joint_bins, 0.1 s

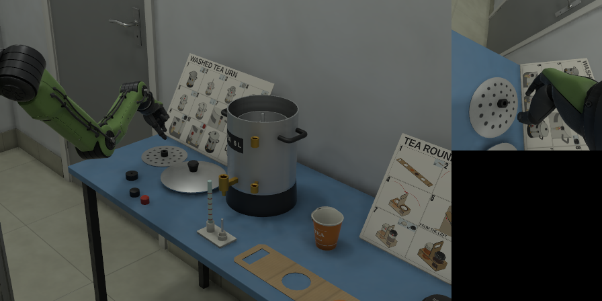R joints 32 15 69 -59 -24, 668 -346 90, 8 -46 -88, 98 20 -1, 28, tips 15 17 124, 15 76 125, 7 44 75, -10 40 66. Torso joints 698. Base. Camera -1312 -847 1026, 89 13 -44, 14 -99 -1

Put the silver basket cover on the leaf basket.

127 128 129 128 128 73 128 128 128 128 128 128 128 128 128 128 128 128 128 128 128 128
